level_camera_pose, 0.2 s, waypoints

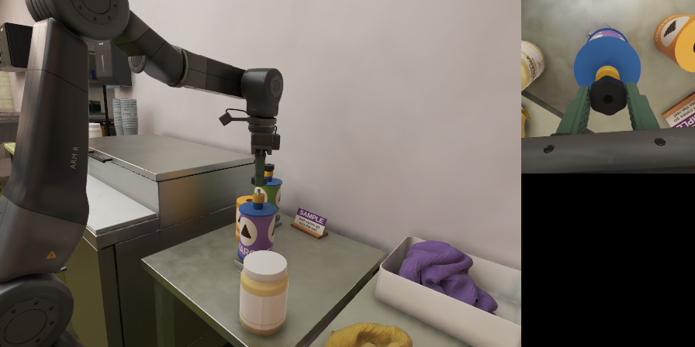R 5 198 692, 0 100 1, -4 -1 100, 37. Base. Camera 438, 1 26 97, 100 -4 0
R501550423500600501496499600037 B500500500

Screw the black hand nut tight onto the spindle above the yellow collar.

R501550423500600501496499600025
